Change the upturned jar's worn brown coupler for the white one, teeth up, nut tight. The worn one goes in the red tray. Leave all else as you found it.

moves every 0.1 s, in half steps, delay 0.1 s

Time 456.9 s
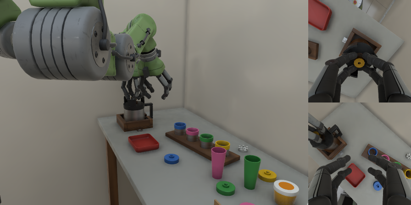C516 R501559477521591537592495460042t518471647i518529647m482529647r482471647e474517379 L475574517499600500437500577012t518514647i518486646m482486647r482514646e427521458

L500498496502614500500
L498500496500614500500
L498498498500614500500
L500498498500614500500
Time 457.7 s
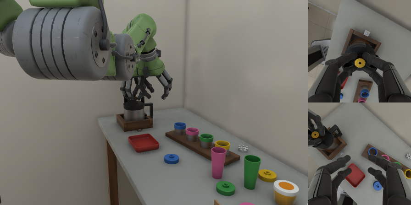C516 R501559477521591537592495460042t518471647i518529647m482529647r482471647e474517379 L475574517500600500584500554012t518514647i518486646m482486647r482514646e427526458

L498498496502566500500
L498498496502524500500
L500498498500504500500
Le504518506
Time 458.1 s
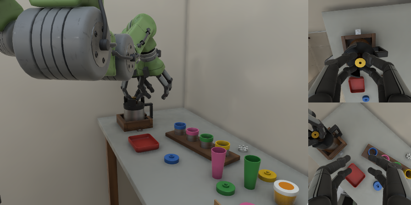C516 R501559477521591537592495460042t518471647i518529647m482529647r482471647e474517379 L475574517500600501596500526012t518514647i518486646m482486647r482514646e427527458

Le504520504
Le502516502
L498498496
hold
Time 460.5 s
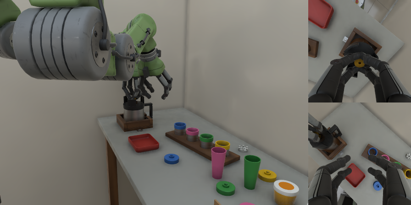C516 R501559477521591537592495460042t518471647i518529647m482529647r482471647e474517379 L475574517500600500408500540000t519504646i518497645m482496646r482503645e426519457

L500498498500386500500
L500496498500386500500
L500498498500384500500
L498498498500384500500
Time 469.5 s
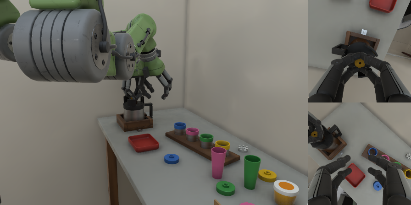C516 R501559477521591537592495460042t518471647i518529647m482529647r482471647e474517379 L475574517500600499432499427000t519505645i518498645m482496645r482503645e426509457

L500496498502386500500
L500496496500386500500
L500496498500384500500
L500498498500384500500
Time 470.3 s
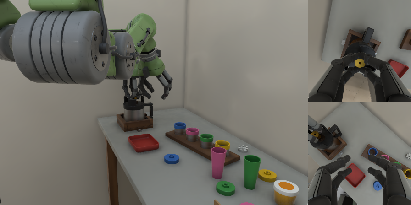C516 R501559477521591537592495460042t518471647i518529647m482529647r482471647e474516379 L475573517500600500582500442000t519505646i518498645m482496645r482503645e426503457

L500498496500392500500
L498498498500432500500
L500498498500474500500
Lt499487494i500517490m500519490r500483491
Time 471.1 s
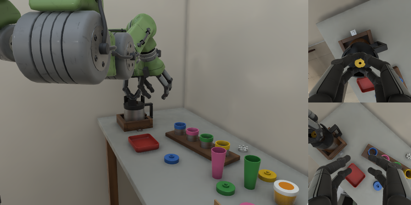C516 R501559477521591537592495460042t518471647i518529647m482529647r482471647e474516379 L475573517500600500600500501000t519506646i518498645m482496645r482503645e426503457

L500498498500514500500t499508501i500489501m500491501r500510502
L500496498500526500500t500509501i500487502m500489502r500512502
L500496498500548500500t500508501i500487502m500489502r500512502
L498498498500568500500t500503500i500494501m500495501r500507501
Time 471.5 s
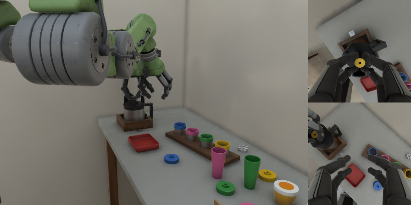C516 R501559477521591537592495460042t518471647i518529647m482529647r482471647e474516379 L475573517500600500598500480011t519514646i518487646m482487646r482513646e426505457

L498500498500590500500i500499500m500499500r500501500
L500500496500608500500t500499500i500501500
L500498496500614500500r500498500
L498498498500616500500
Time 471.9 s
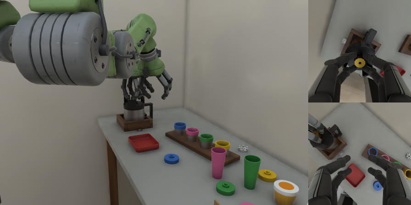C516 R501559477521591537592495460042t518471647i518529647m482529647r482471647e474516379 L475573517500600500559500419013t518514646i518485646m482486647r482515647e426508457

L500498498500616498500
L500500496500616498500
L498500498500616500500
L498500498500618500500
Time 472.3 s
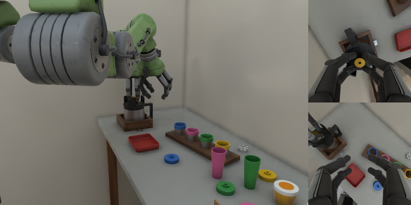C516 R501559477521591537592495460042t518471647i518529647m482529647r482471647e474516379 L475574517500600500477500403013t518514646i518486646m482486647r482514647e426511457

L500498498500616500500
L500498496502616500500
L500498496502616500500
L498498498500618500500
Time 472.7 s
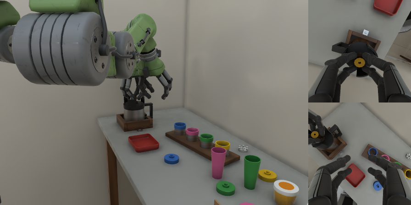C516 R501559477521591537592495460042t518471647i518529647m482529647r482471647e474516379 L475573517500600500411500454013t518514646i518486646m482486647r482514647e426515457

L500498498500618500500
L500498498500616500500
L500498498500616500500
L500498498500616500500
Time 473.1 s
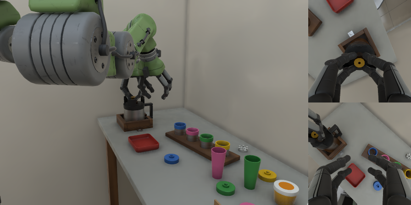C516 R501559477521591537592495460042t518471647i518529647m482529647r482471647e474516379 L475573517500600500408500538013t518514646i518486646m482486647r482514647e426518457

L500498498500616500500
L500498496502616500500
L498498496502616500500
L498500496500618500500
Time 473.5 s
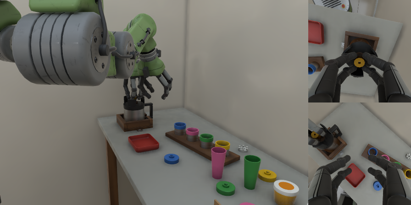C516 R501559477521591537592495460042t518471647i518529647m482529647r482471647e474516379 L475573517500600500469500595013t518514646i518486646m482486647r482514647e426521457

L500498498500618500500
L500498498500616500500
L500498498502616500500
L500498498502616500500
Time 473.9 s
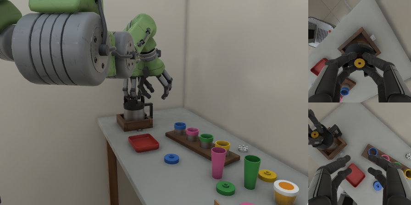C516 R501559477521591537592495460042t518471647i518529647m482529647r482471647e474516379 L475573517500600500552500585013t518514646i518486646m482486647r482514647e427524458

L498498498500616500500
L498498498500608500500
L500498498500568500500
L500498496500526500500
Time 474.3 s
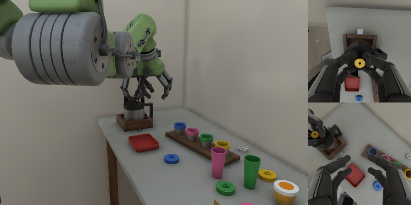C516 R501559477521591537592495460042t518471647i518529647m482529647r482471647e474516379 L475573517500600500595500530013t518514646i518486646m482486647r482514647e427526459

hold
hold
L498498498502498500500t500498500i500502500m500503500r500497500
L498498498502496500500t500496500i500504500m500505500r500495500
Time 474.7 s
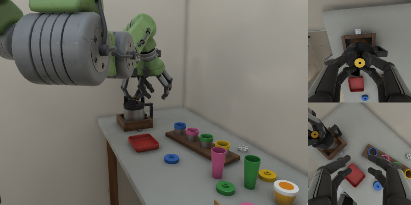C516 R501559477521591537592495460042t518471647i518529647m482529647r482471647e474516379 L475573517500600500596500528012t518514646i518486646m482486647r482514647e427526458

L500498498500496500500t500496500i500504500m500505500r500495500
L500500498500492500500t500496500i500505500m500505500r500495500
L500500498500484500500t500496500i500505500m500505500r500494500
L500498496500474500500t500496500i500505500m500501499r500499499
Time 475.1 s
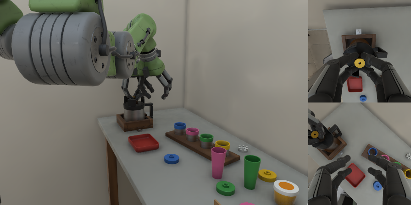C516 R501559477521591537592495460042t518471647i518529647m482529647r482471647e474516379 L475573517500600500594500535002t518509646i518491646m482490647r482509647e427526458

L498498496500454500500t500496500i500505500m500500499r500500499
L498498498500432500500t500497499i500505498m500507497r500493497
L500498498500410500500t500492495i500512493m500515493r500485493
L500498498500394500500t500485492i500521488m500524489r500476489
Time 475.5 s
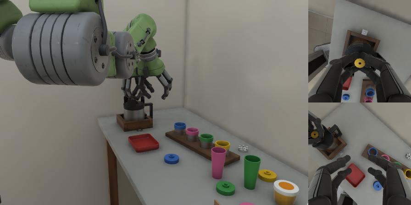C516 R501559477521591537592495460042t518471647i518529647m482529647r482471647e474516379 L475573517500600500567500574000t519507646i518494646m482493646r482505646e427524458

L498498498500386500500t500484491i500523487m500525487r500476487
L498496498500384500500
L498496498500386500500
L500496498500386500500i500521488
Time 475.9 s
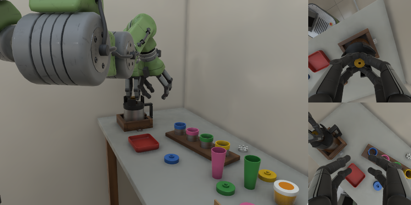C516 R501559477521591537592495460042t518471647i518529647m482529647r482471647e474516379 L475573517500600500489500599000t519506646i518495645m482494646r482504646e426521458

L500498498500384500500
L500498498500384500500
L500496498500384500500e502488502
L500496498500384500500
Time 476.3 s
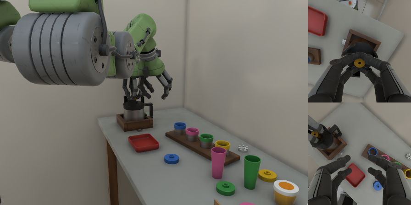C516 R501559477521591537592495460042t518471647i518529647m482529647r482471647e474516379 L475573517500600500418500557000t519506646i518495645m482494646r482504646e426517457

L500498498500386500500
L498498498500386500500
L498496498500384500500
L498498498500384500500
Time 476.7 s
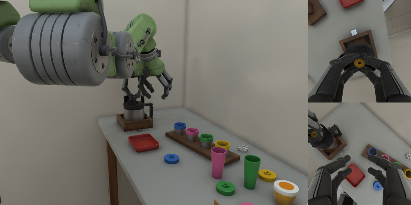C516 R501559477521591537592495460042t518471647i518529647m482529647r482471647e474516379 L475573517500600500403500476000t519506646i518495645m482494646r482504646e426513457

L500498498500384500500
L500498498500386500500
Re500498502 L500498498500386500500e500498502
L498498498500384500500
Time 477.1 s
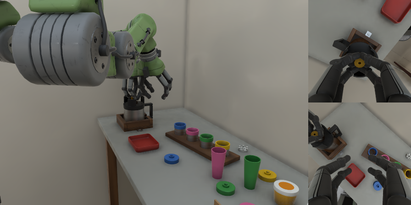C516 R501559477521591537592495460042t518471647i518529647m482529647r482471647e474516379 L475573517500600500454500411000t519506646i518495645m482494646r482504646e426510457

L498498498500384500500
L498498498500384500500
L500498498500384500500
L500496498502386500500
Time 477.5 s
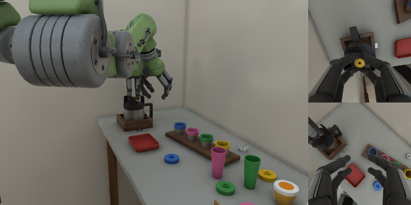C516 R501559477521591537592495460042t518471647i518529647m482529647r482471647e474516379 L475573517500600499537499407000t519506646i518495645m482494646r482504646e426506457

L500496498502386500500
L498498498500384500500
L498498498500384500500
L500498496500394500500
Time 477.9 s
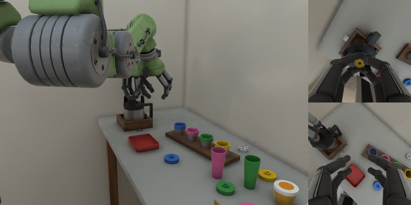C516 R501559477521591537592495460042t518471647i518529647m482529647r482471647e474516379 L475573517500600500594500467000t519504645i518498644m482496645r482502645e426503457

L500494496502432500500
L500490498
L500488498500496500500t499489495i500516492m500518490r500483491
L500490496t499492496i500512494m500515492r500486493
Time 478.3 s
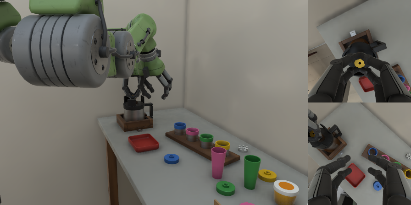C516 R501559477521591537592495460042t518471647i518529647m482529647r482471647e474516379 L475572517500600500600500496000t519504645i518498644m482496645r482502645e426503457

L498492498
L498496498t499491496
hold
hold
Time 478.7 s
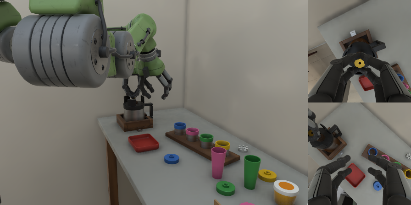C516 R501559477521591537592495460042t518471647i518529647m482529647r482471647e474516379 L475571517500600500600500496000t519504645i518498645m482496645r482502645e426503457

Re500498502 L500474496i500513493e500506500
R496500500502500500500e500496502 L494450496502502498500e496510496
R485500515510496498500e500496502 L466438502514510495500t500490495i500514493m500517492r500484492e471522475
R470502532520492495500e496500498 L432436505526520495500t500488494i500516491m500519490r500482490e446532453
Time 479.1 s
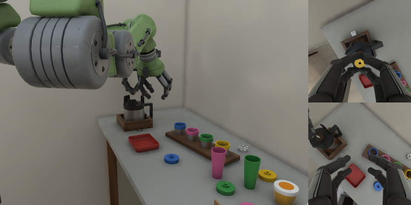C516 R500559479521589539592495461042t518471647i518529647m482529647r482471647e473515378 L472563518502600504600499493000t519504646i518498645m482496645r482502645e423505454

R452506550532486494500e494506494 L408442505532528492500t499486492i500518489m500521488r500480488e429552437
R439508565542482492500e494508492 L398448505536532492500i500520489m500522487r500478487e427570438
R432510577548480492500e492508490 L400456507536530492500e435574443
R430512582552480491500e494506494 L412462508532526494500t499485492e448568457
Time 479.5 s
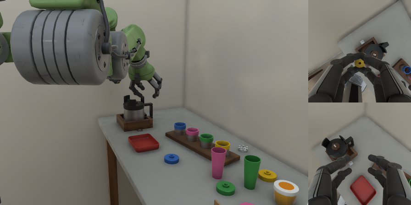C516 R488561493520575563596499472042t518471647i518529647m482529647r482471647e470516376 L452551520512595528596497471000t519504646i518498645m482496646r482502645e408518441

R434512579548480492500e494502498 L436474507524520497500e464548470
R443510571542482492500 L460482504516514497500i500520488
R457506554534486494500 L480490501
R470504534524490497500 L492496498502502500500
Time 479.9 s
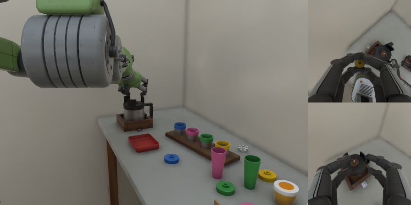C516 R476563509514552584599500483042t518471647i518529647m482529647r482471647e468519379 L443547522518591538592498461000t519504646i518498645m482496646r482502645e402525436

R483500515514494499500
hold
hold
hold
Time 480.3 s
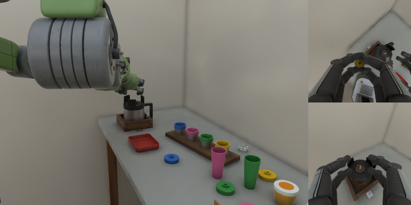C516 R474563511512547587599500486042t518471647i518529647m482529647r482471647e468521380 L442547522518591538592498461000t519504646i518498645m482496646r482502645e402525435

hold
hold
hold
R503510512510500498500
R505522524518500497500
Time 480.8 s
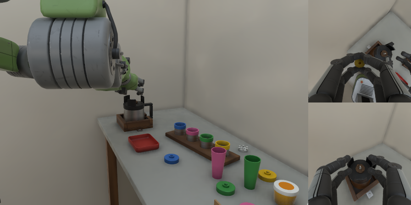C516 R474563512513545589599500486042t518471647i518529647m482529647r482471647e468522381 L442547522518591538592498461000t519504646i518498645m482496646r482502645e402525436

R505536528520498497500
R505542526518498497500
R503542514
R500532502
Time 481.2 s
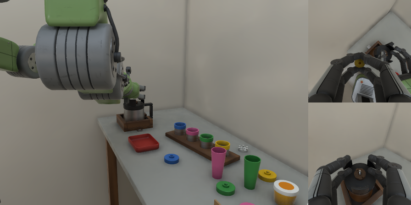C516 R475572518513534593599500487042t518471647i518529647m482529647r482471647e468531385 L442547522518591538592498461000t519504646i518498645m482496646r482502645e402525435

R500516496
hold
hold
R500500496
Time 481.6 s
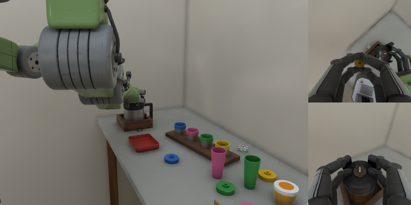C516 R475574518513534593599500487042t518471647i518529647m482529647r482471647e468532385 L442547522518591538592498461000t519504646i518498645m482496646r482502645e402525435

Rt500509500i500491500m500491500r500509500
Rt500517501i500491502m500491502r500509502
Rt500518500i500491502m500491502r500509502
Rt500513499i500490500m500491501r500509501
Ri500487498m500490500r500511500
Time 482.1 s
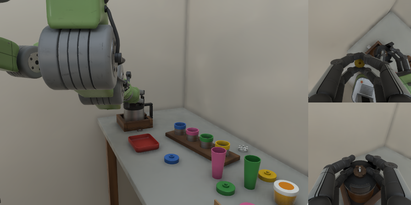C516 R475574518513534593599500487017t518488647i518520649m482524649r482477649e468532385 L442547522518591538592498461000t519504646i518498645m482496646r482502645e402525435

Rm500488499r500512499
Rt500501500
Rm500488498
hold
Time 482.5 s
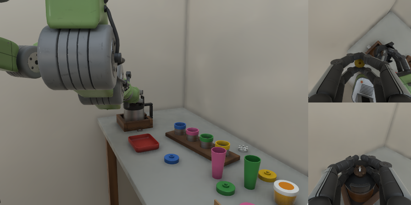C516 R475574518513534593599500487002t518492646i518509647m482522651r482478651e468532385 L442547522518591538592498461000t519504646i518498645m482496646r482502645e402525436

hold
R500480498
R502462494
R505448478494504502500
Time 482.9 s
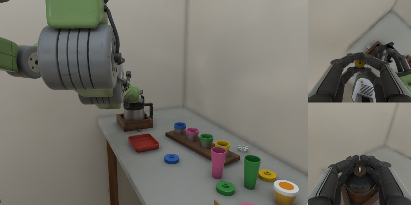C516 R475571518513534593599500487001t518492646i518509646m482522651r482478651e468530384 L442547522518591538592498461000t519504646i518498645m482496646r482502645e402525436

R512452453484508505500
R518462423474512509500e501466446
R523482399467516514500e503482434 Le500498500
R525492389463520514500e503498436
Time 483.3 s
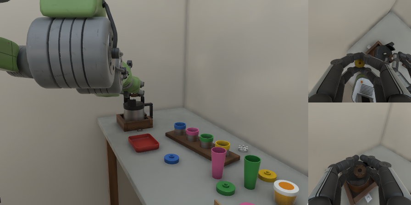C516 R478564506516548586598502480001t518492646i518509646m482522651r482478651e469523373 L442547522518591538592498461000t519504646i518498645m482496646r482502645e402525435

R527496389461522514500e501504446
R529498388461522512500e502504454
R527504393462522510500e502508462 Le502500502
R523530403466522508500
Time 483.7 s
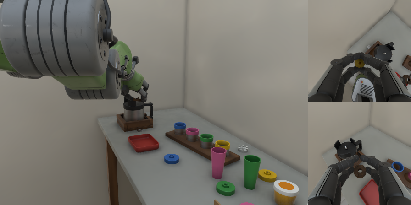C516 R483564482522571567593504465001t518492646i518509646m482522651r482478651e469524362 L442547522518591538592498461000t519504646i518498645m482496646r482502645e402526436

R518558419470520505500
R513576443478514503500
R508578468488508503500
R503562484492506502500 L500498498
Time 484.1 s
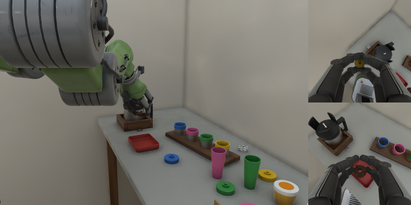C516 R487577467526582550589500454001t518492646i518509646m482522651r482478651e469526358 L442547522518591538592498461000t519504646i518498645m482496646r482502645e402526436

R502542490
R500522494
hold
R500498496
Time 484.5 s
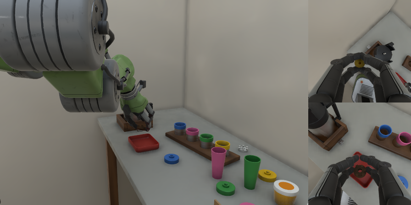C516 R487585465526584548588500452001t518492646i518509646m482522651r482478651e469528358 L442547522518591538592498461000t519504646i518498645m482496646r482502645e402526436

hold
R500502498
R502516500
R506532502
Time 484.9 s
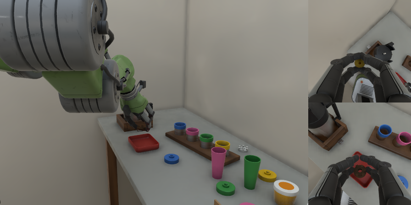C516 R487585465526584548588500452001t518492646i518509646m482522651r482478651e469528358 L442547522518591538592498461000t519504646i518498645m482496646r482502645e402526436

R506544502 Lm500523487
R504548500
R502542498
R500530498
